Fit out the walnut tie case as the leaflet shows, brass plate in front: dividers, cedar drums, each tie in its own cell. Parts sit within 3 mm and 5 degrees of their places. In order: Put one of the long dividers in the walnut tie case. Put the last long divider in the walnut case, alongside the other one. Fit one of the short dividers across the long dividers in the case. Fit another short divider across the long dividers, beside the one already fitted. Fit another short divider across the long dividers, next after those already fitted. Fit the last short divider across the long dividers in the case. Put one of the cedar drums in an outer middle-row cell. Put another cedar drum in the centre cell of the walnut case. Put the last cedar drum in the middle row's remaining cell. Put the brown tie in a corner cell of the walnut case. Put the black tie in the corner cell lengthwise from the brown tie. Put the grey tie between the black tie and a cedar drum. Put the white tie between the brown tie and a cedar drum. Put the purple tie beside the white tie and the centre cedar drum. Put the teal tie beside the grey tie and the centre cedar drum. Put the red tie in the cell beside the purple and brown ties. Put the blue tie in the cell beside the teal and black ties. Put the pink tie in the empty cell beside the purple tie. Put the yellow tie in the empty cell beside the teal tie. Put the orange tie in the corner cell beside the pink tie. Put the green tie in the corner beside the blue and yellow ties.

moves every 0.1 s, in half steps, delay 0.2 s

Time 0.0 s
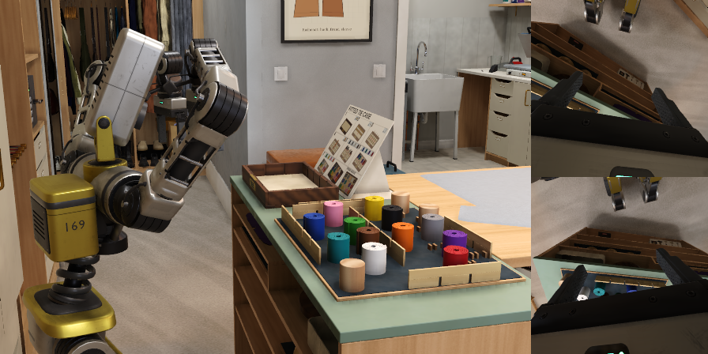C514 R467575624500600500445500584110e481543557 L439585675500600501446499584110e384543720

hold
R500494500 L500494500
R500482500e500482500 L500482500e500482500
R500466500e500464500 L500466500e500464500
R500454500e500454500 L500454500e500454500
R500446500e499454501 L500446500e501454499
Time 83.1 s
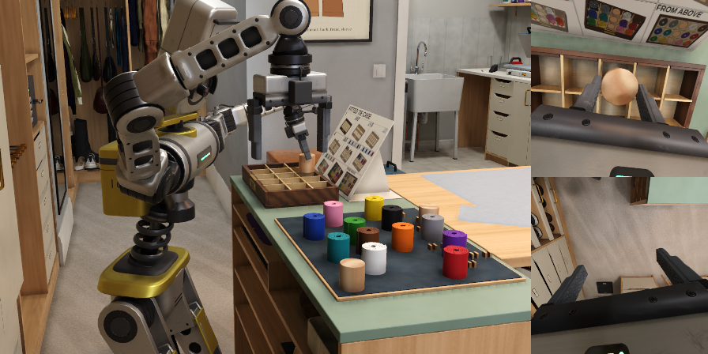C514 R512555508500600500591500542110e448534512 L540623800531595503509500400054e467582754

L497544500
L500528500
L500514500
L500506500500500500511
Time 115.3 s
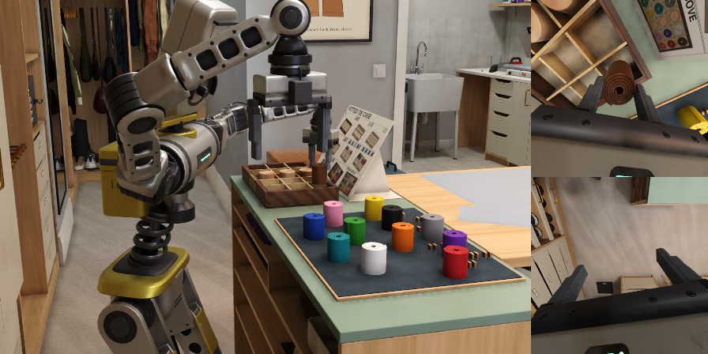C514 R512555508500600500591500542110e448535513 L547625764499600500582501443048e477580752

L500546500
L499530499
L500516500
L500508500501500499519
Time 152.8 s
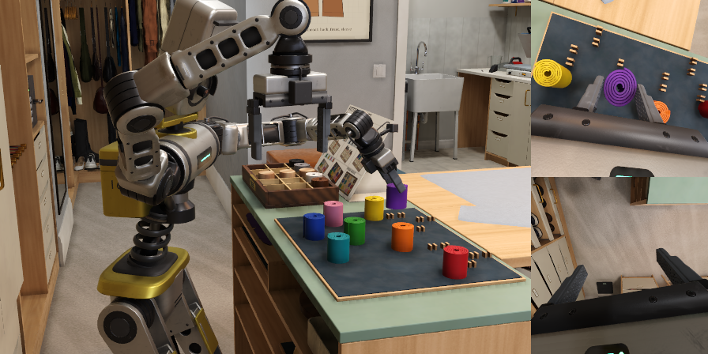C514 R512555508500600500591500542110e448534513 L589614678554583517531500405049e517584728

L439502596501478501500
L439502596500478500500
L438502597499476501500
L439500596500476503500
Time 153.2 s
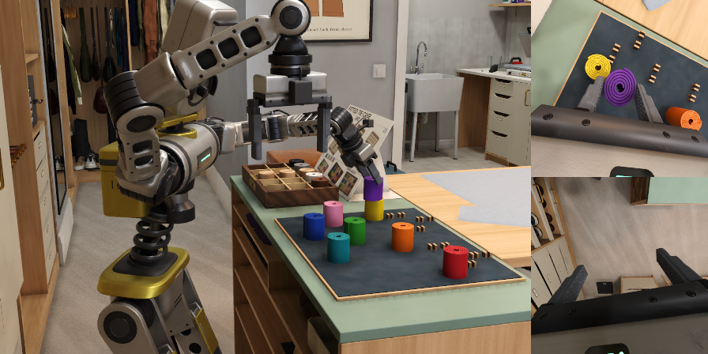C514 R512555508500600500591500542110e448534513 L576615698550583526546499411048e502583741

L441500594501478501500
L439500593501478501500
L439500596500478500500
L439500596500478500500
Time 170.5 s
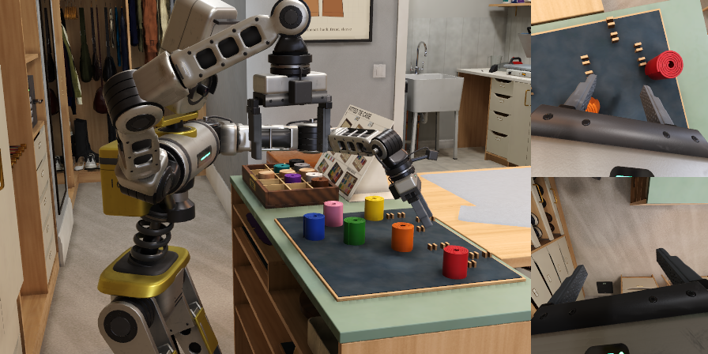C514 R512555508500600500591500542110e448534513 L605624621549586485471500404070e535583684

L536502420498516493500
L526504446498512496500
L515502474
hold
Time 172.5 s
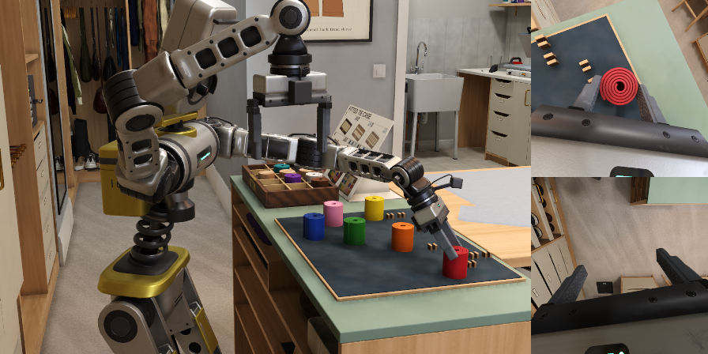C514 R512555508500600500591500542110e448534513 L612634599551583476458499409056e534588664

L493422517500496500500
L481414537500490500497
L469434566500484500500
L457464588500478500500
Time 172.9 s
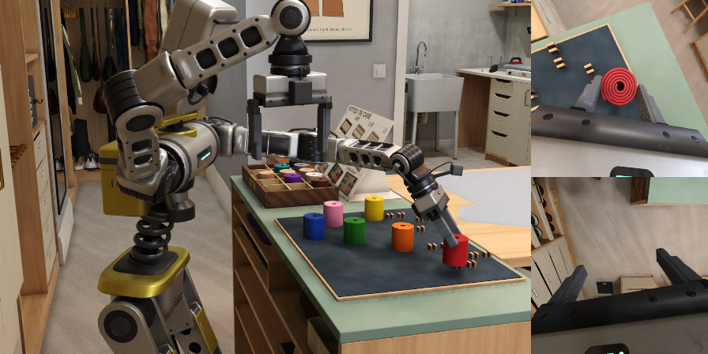C514 R512555508500600500591500542110e448534513 L610622601552583477460500408053e535581670

L451488601501474501497
L448498604501474501500
L448502604501474501500
L448504604500474503500
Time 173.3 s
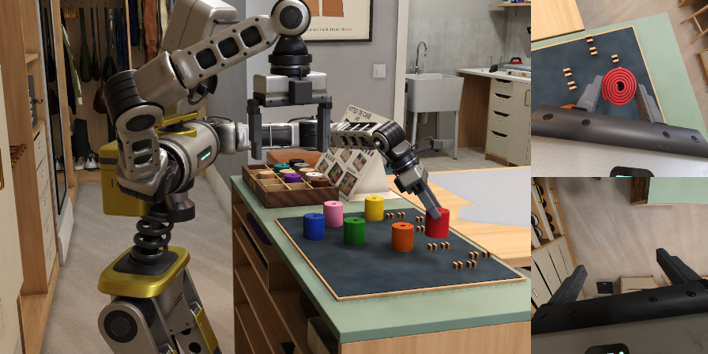C514 R512555508500600500591500542110e448534513 L601615620555582486475500403051e535579692

L448504604500474503497
L448502604500474500500
L448502604500474500500
L446502604500474503500
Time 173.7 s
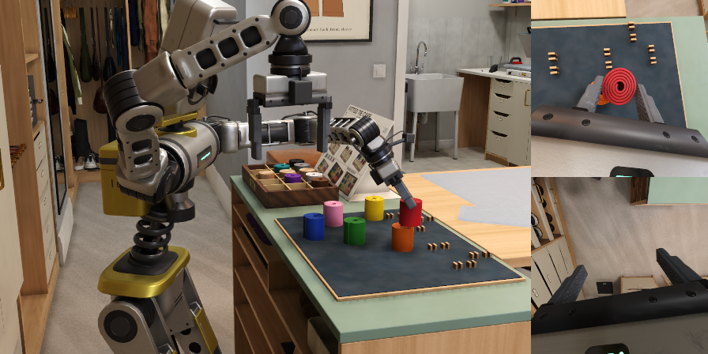C514 R512555508500600500591500542110e448534513 L591615641556582496493500400049e529580711

L446502604500474503500
L447502603501474501500
L448502604501474501500
L447502605501474501500
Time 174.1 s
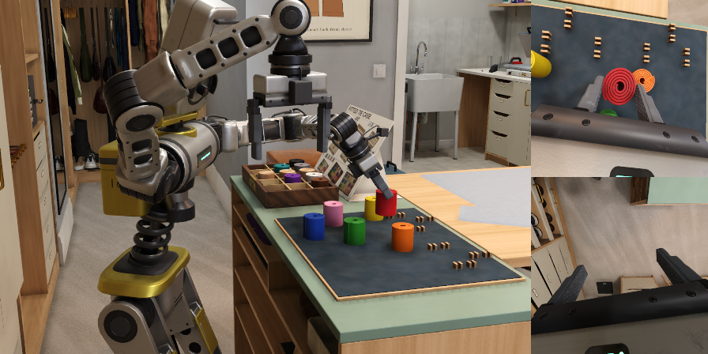C514 R512555508500600500591500542110e448534513 L579615663556582506512499401049e518581727

L446502604501474501500
L445502601499474501500
L447500603499474501500
L446500604501474501500
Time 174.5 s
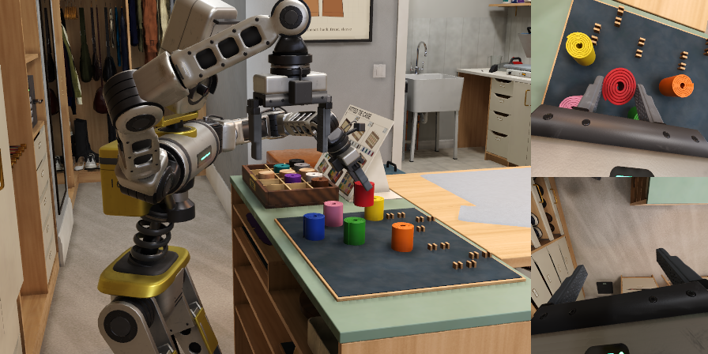C514 R512555508500600500591500542110e448534513 L568615685554583517530500405049e503581741

L447502603501474501500
L447502603500474500500
L447500603500474500500
L445500601501474501500
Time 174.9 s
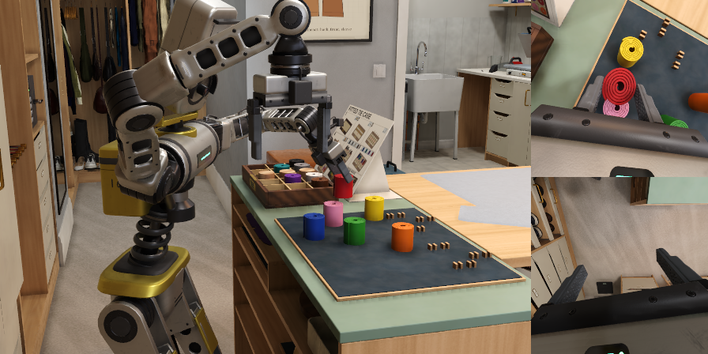C514 R512555508500600500591500542110e448534513 L557615707550583526548499412049e483580751

L447500600501474501500e406502516
L447500600500474500500e407506509
L445500601500474500500e408502502
L445500601500474500500e416500495
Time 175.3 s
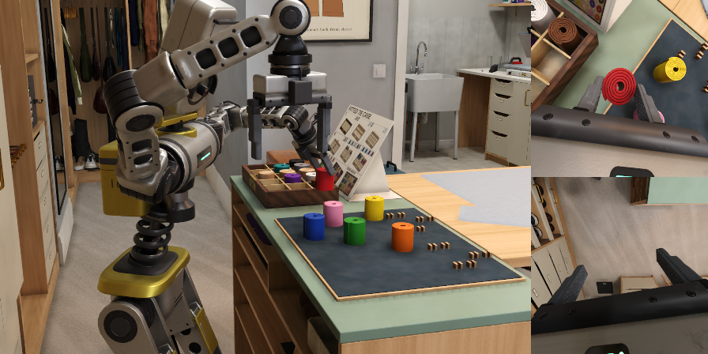C514 R512556508500600500591500542110e448534513 L545615729543583536564500423049e462580754

L444502600501474501500
L448500595500476500500
L459502576500480500500
L471504554500486500500
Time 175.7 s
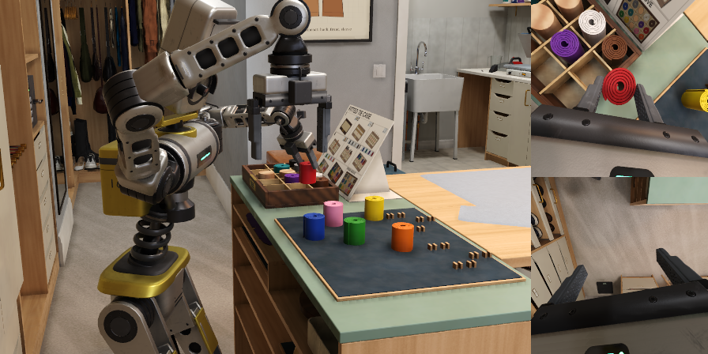C514 R512555508500600500591500542110e448534513 L533616750536583543577500436049e445579752

L485504526
L495500509501498501500
hold
hold
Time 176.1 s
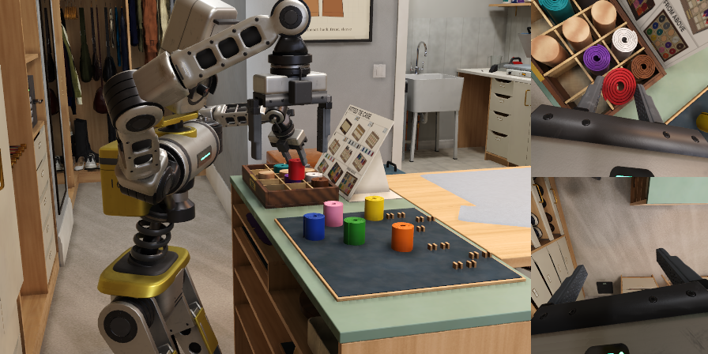C514 R512555508500600500591500542110e448534513 L528616760532583546582500443049e440579751

L507522501
L510546504
L509562502e506504502
L501566501e501508501
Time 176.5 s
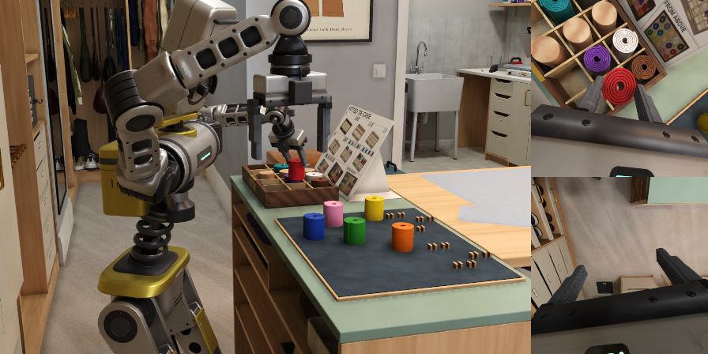C514 R512555508500600500591500542110e448534513 L529619760532583546582500443049e441579751

L500556500
L499538499
L499520499
L500510500500500500518
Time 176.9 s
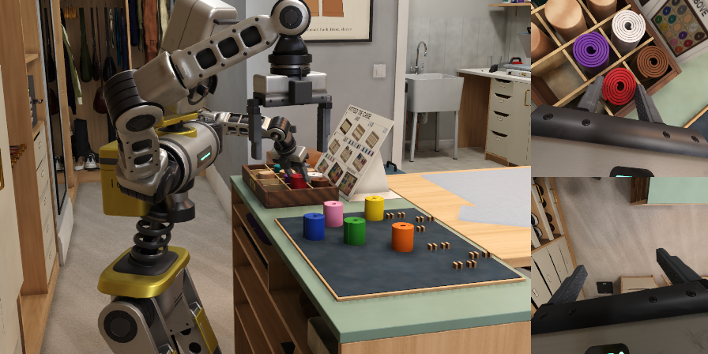C514 R512555508500600500591500542110e448534513 L530632761532583546582500443049e442579752

L500502500
hold
hold
hold
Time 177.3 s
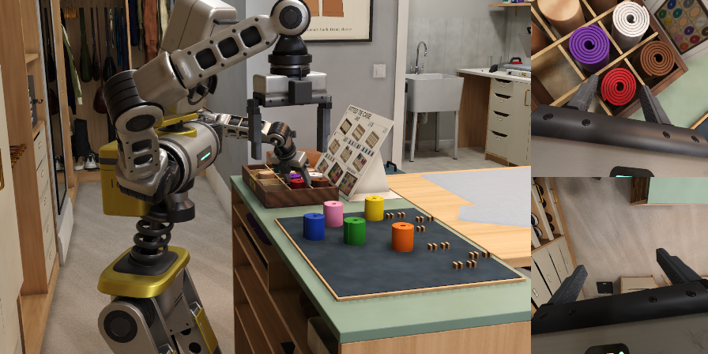C514 R512555508500600500591500542110e448534513 L530634760532583546582500443067e442579752

hold
L500474500
L505450494499500499503
L523452462497506500500
L544468429497512503500
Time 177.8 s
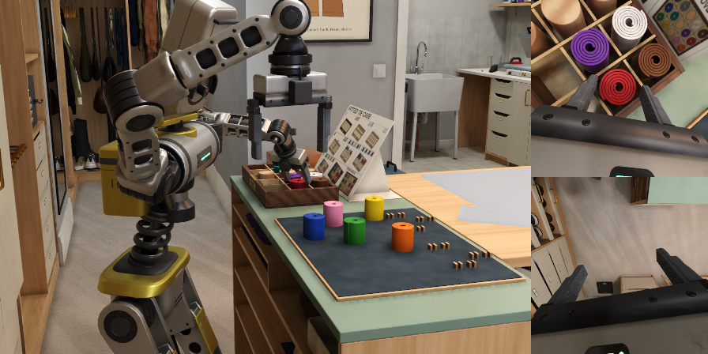C514 R512555508500600500591500542110e448534513 L530628760532583546582500443070e442579751

L554486409497514503500
L555496402497516503500
L550500398496516504500
L547500395496518504500
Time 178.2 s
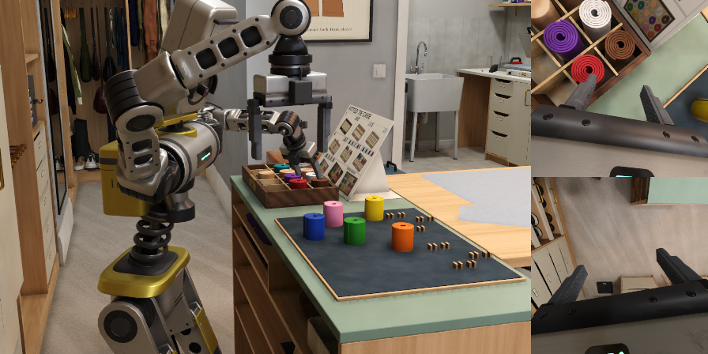C514 R512555508500600500591500542110e448534513 L540624742535584541576500435070e457579754

L541502393497518503500
L533502390496518502500
L521500388495518503500
L510500386496518504500
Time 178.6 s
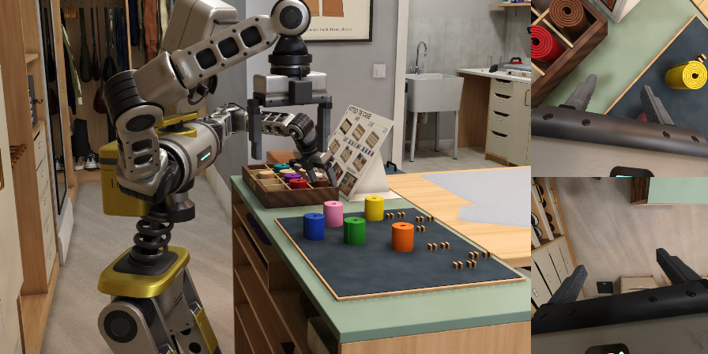C514 R512555508500600500591500542110e448534513 L549624720538586534567500426070e477580752

L496500387497518503500
Re499500501 L483502389497518503500e579496465
L469500393497516503500
L461498396497516503500
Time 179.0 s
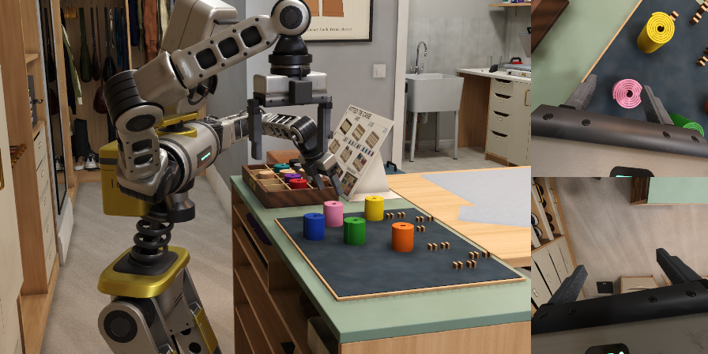C514 R512555508500600500591500542110e448534513 L549625695539588527557500418070e495581746

L457502395498516506500
L457502401498516506500
L464502420497512503500
L475504443499508501500e541490459
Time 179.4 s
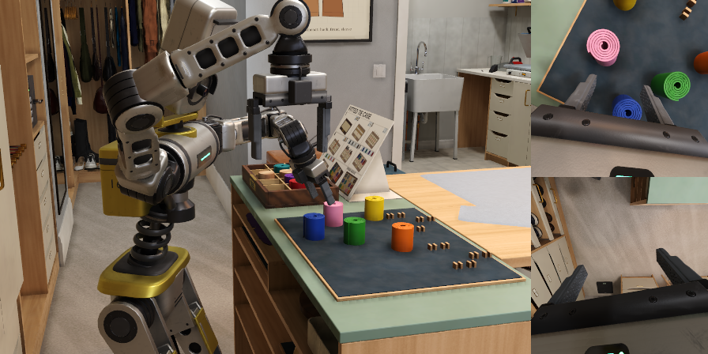C514 R512555508500600500591500542110e448533513 L540624673540589521547500412070e512580734

L488504471499506501500e520484478
Le504490496
hold
hold
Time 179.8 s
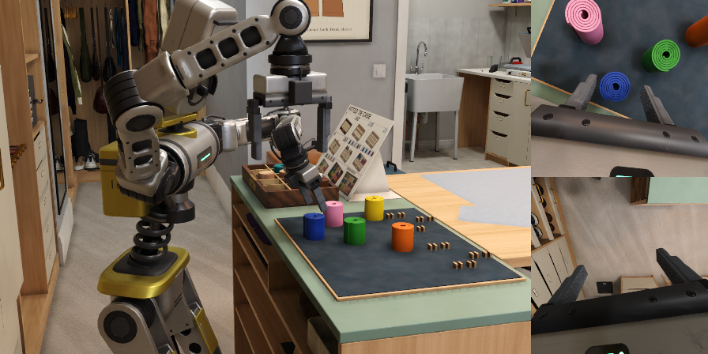C514 R512555508500600500591500542110e448533513 L536625666540590519543500410070e518579728

L496522502
L493542502499500501497
L494546500
L497538500500500500497
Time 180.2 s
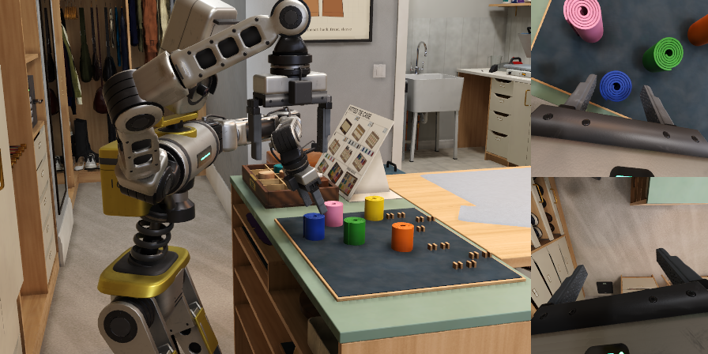C514 R512555508500600500591500542110e448533513 L536629666540590518543500410067e517581728

L499522499
L500508500500500500497
hold
L500500500500500500497
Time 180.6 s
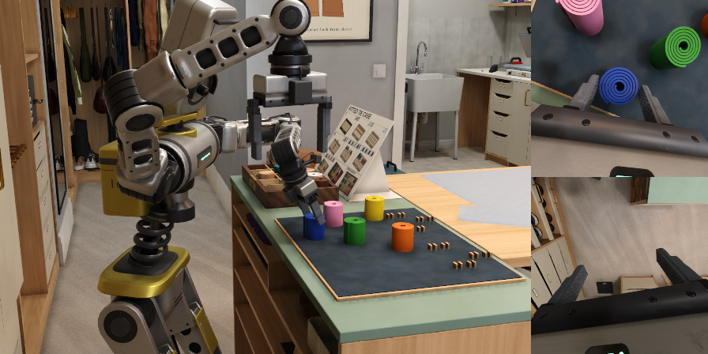C514 R512555508500600500591500542110e448533513 L535635666539590518543500410061e518583728

hold
L500500500500500500497
hold
hold
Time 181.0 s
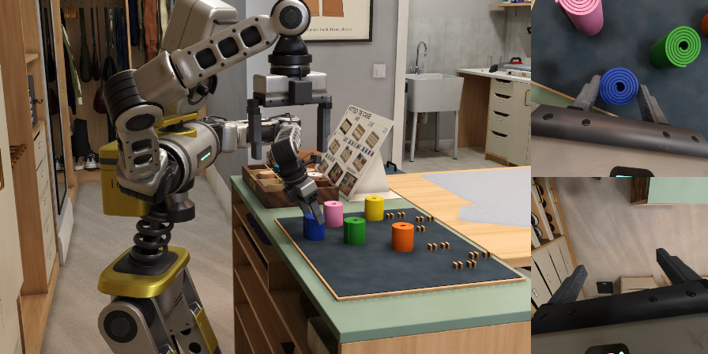C514 R512555508500600500591500542110e448533513 L535635666539590518543500410056e518584728

L500500500500500500497
L500494500
L500472500
L502444504500500500497
L504422522500498500500
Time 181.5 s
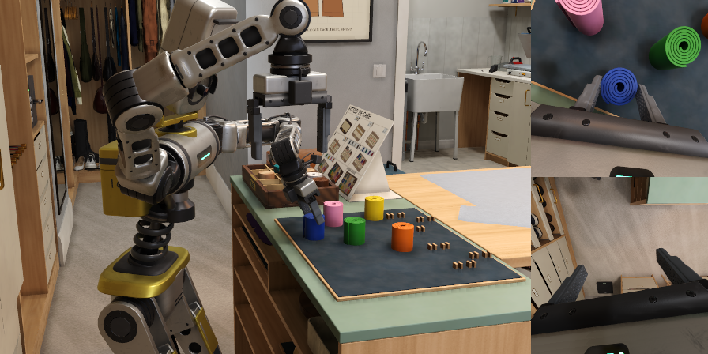C514 R512555508500600500591500542110e448533513 L535634666539590518543500410054e517583728

L507414546500494500500
L510438576500490500497
L513468600500488500500
L516490612500488500500
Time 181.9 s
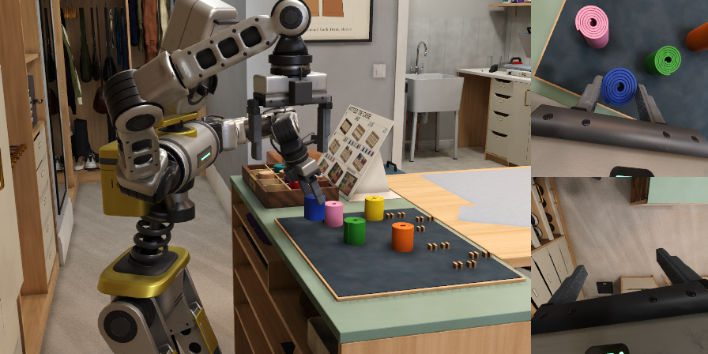C514 R512555508500600500591500542110e448533513 L537618673539590519545499411051e509577736

L516498615501488499500
L513500615503486500497
L511500614501486501500
L510500616500486500500
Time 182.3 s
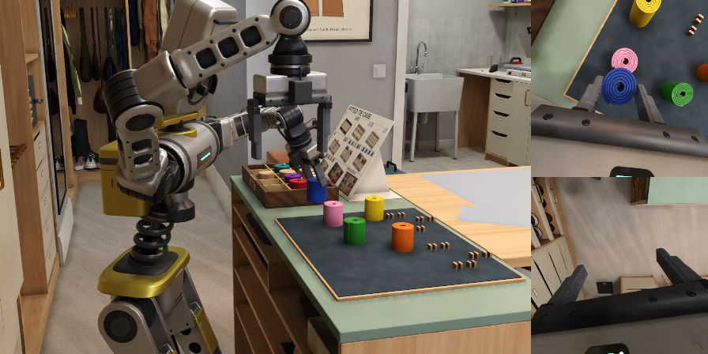C514 R512555508500600500591500542110e448533513 L540615696537590523553499415050e486579750

L507500616501486499500
Re499500501 L504500616501486499500e421512511
L502500616500486500500
L499498616500486500500
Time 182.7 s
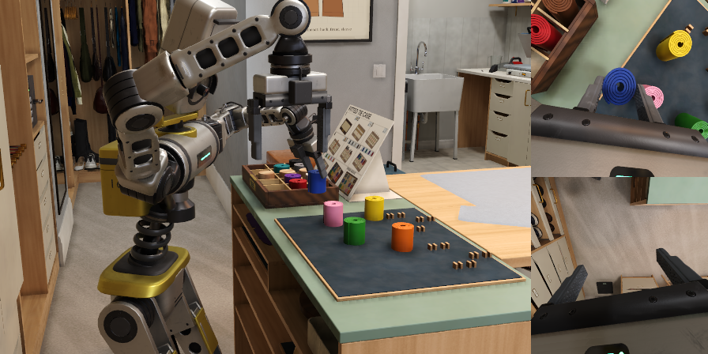C514 R512555508500600500591500542110e448533513 L541616721534590527562500421049e467580754

L494500615501486499500
L493500614501486499500
L490500614500486500500e466506496
L486498613500486500500e473508497
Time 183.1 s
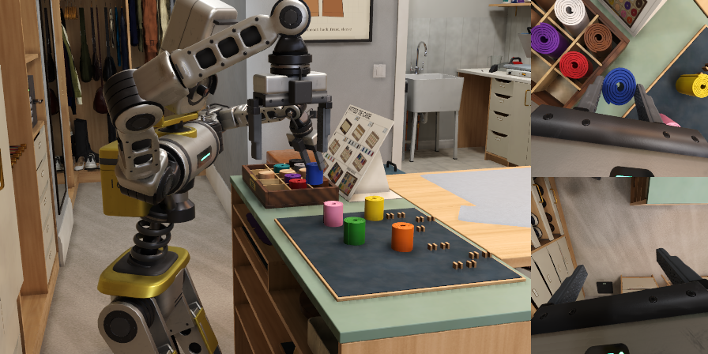C514 R512555508500600500591500542110e448533513 L541616746532590530569500428049e456581754

L480500613501486499500e476506497
L476500612503486500500e479504497
L470500612501486501500
L466498611500486500500
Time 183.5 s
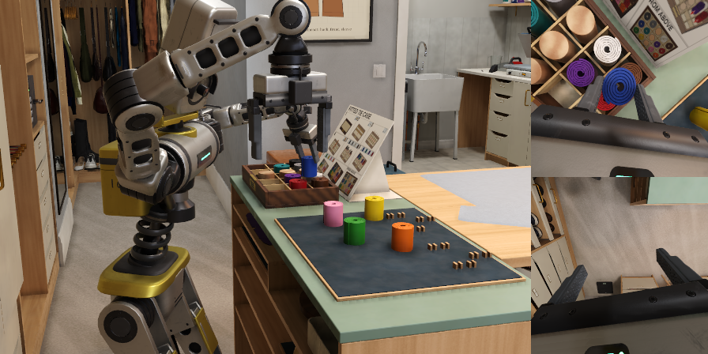C514 R512555508500600500591500542110e448533513 L537616771528590533576500435049e451582753

L460500609501486499500
L457498606501486499500e491506498
L456498605501486499500
L456498605503486500500
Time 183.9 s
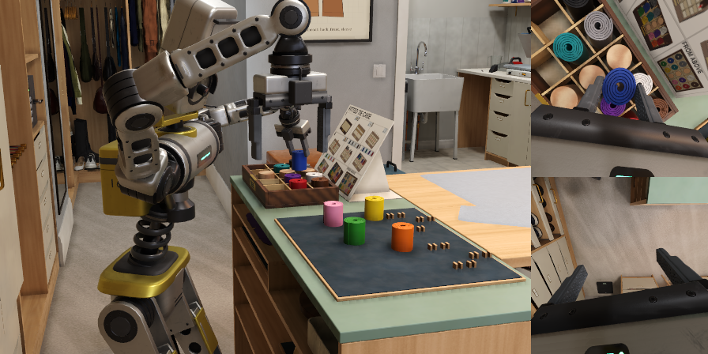C514 R512555508500600500591500542110e448533513 L530616794525590535582500443049e449582753

L454498603501486501500
L456498605501486501500
L458500602501486499500
L467502580501490499500
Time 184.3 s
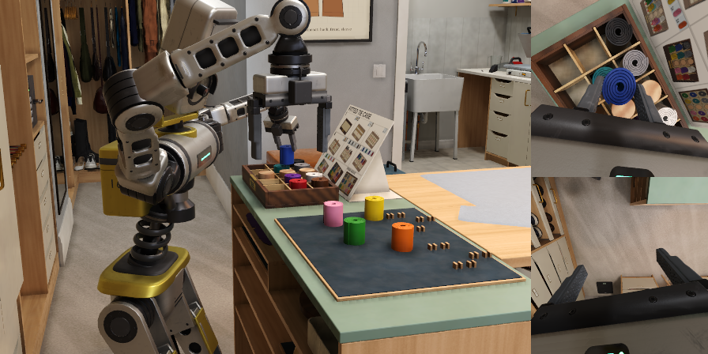C514 R512555508500600500591500542110e448533513 L520616817521590537588500452049e453581754

L478504555503492500500
L490502529
hold
hold
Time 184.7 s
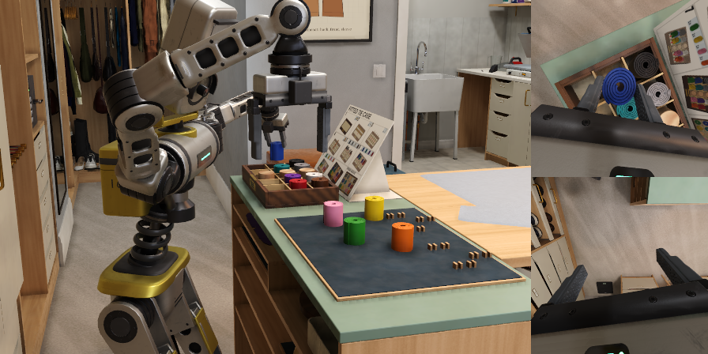C514 R512555508500600500591500542110e448533513 L513617832518590539591500459049e460580754

hold
L501522501
Re500500500 L503546503e500514500
L503562503
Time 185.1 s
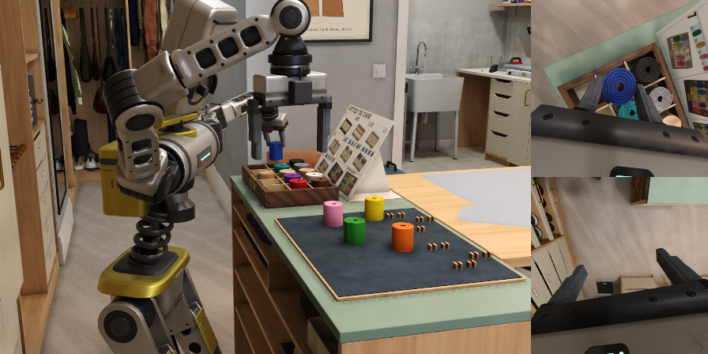C514 R512555508500600500591500542110e448533513 L513617833518590540591500459049e459580754

L503566500
L500554497
L500536497
L500520500
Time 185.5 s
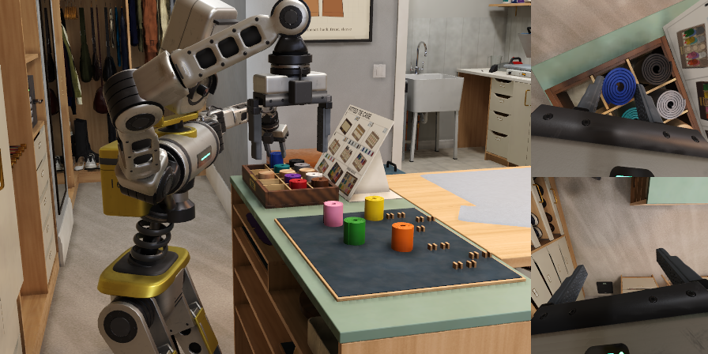C514 R512555508500600500591500542110e448533513 L513630833518590540591500459049e459583754

L500508500500500500518
L500502500
hold
L500500500
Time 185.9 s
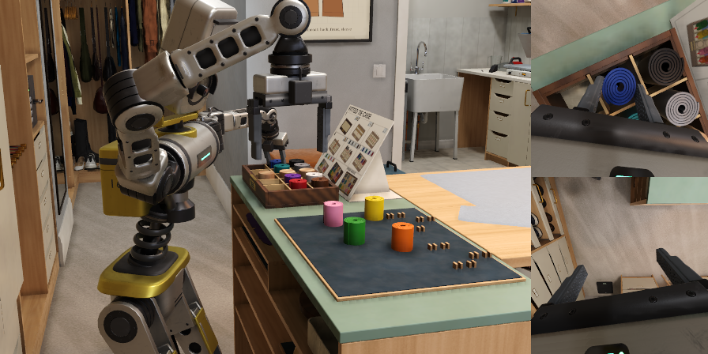C514 R512555508500600500591500542110e448533513 L513634833518590540591500459067e459583754

hold
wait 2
L500476500
L502454491497500500503
L512454460496500502500
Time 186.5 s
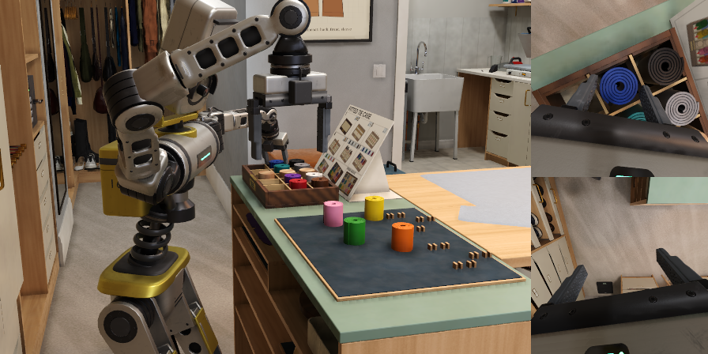C514 R512555508500600500591500542110e448533513 L513633833518590540591500459067e459583754

L521468425495500503500e464502498
L525484405492500503500
L529496398490500505500
L529502395490500505500
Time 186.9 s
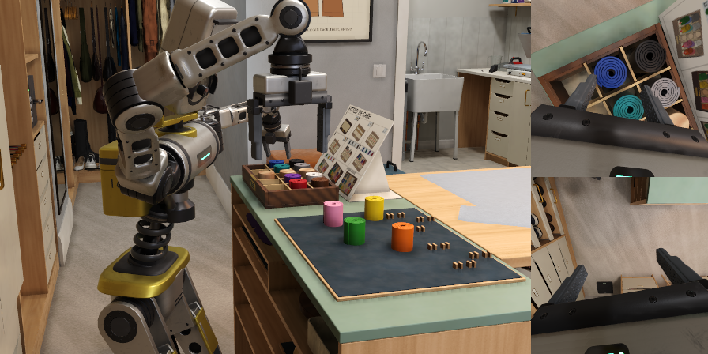C514 R512555508500600500591500542110e448533513 L516625822517591537591500458070e452583753

L529504392489500504500e486500498
L527504393489500504500e497504500
L530502393489500506500e503504500
L530502393489500506500e511498502
